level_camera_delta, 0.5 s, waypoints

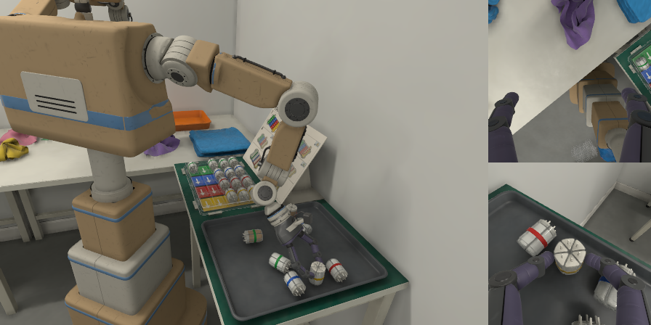R 215 588 561, 60 66 -45, -60 0 -80, 38, tips 0 -28 146, 0 27 146. L -488 261 1283, 0 100 0, 94 0 -34, 126, tips 0 75 146, 0 -74 147. Base. Camera 634, 2 45 89, 100 -5 0

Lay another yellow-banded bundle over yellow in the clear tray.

R500500500500500500480t500511497i500484495 L500500500500500500500 B500500500
